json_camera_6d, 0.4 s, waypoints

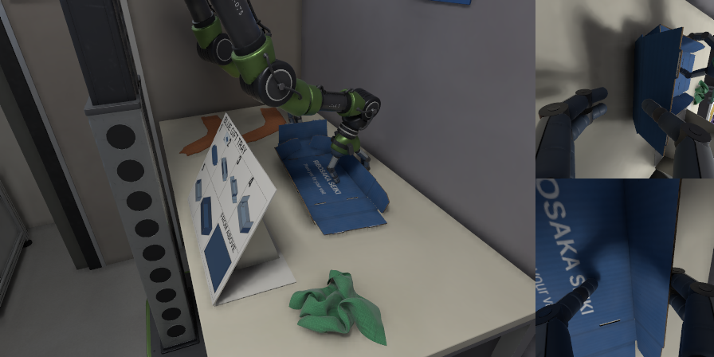R 265 -13 1120, 26 79 55, 94 -34 4, 70, tips 0 -44 145, 12 43 147, -12 43 146. L 118 -206 1329, 27 96 -10, 6 -12 -99, 45, tips 0 31 145, 12 -30 146, -12 -30 147. Base. Camera 625, -4 -85 -53
{"right": {"position": [0.265, -0.013, 1.120], "rotation": [-0.221, -0.510, 0.831, 0.941, -0.336, 0.044], "gripper": 0.070, "thumb": [0.000, -0.044, 0.145], "index": [0.012, 0.043, 0.147], "middle": [-0.012, 0.043, 0.146]}, "left": {"position": [0.118, -0.206, 1.329], "rotation": [0.960, -0.263, 0.095, 0.064, -0.123, -0.990], "gripper": 0.045, "thumb": [0.000, 0.031, 0.145], "index": [0.012, -0.030, 0.146], "middle": [-0.012, -0.030, 0.147]}, "base": [0.000, 0.000, 0.000]}

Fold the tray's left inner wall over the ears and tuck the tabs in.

{"right": {"position": [0.263, -0.006, 1.123], "rotation": [-0.219, -0.510, 0.832, 0.935, -0.353, 0.030], "gripper": 0.073, "thumb": [0.000, -0.050, 0.146], "index": [0.012, 0.038, 0.147], "middle": [-0.012, 0.038, 0.147]}, "left": {"position": [0.119, -0.205, 1.330], "rotation": [0.959, -0.266, 0.097, 0.063, -0.132, -0.989], "gripper": 0.045, "thumb": [0.000, 0.031, 0.145], "index": [0.012, -0.031, 0.146], "middle": [-0.012, -0.031, 0.146]}, "base": [0.000, -0.001, 0.000]}
